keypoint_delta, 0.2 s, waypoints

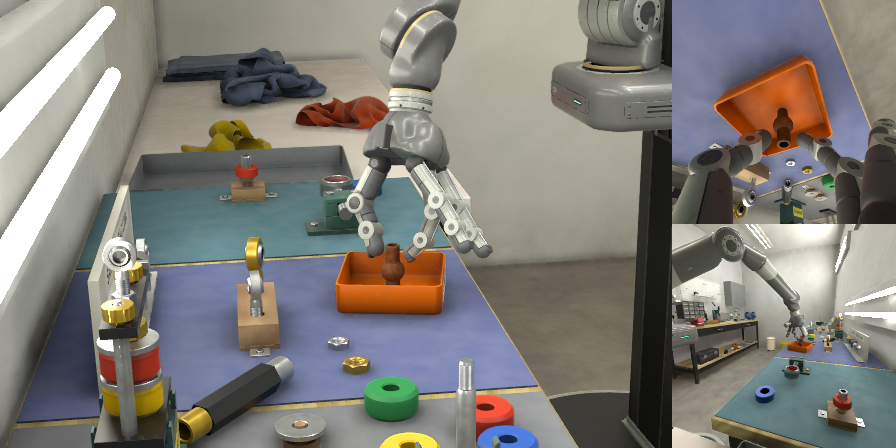R 63 469 1425, -15 94 -31, 82 -6 -57, 32, tips 0 -29 176, 30 117 163, 0 27 178, -30 121 160. Camera 1399, -1 29 96, 100 3 0

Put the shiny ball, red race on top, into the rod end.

R498475503504499498497500503t500500500i500504497m500500500r500504497
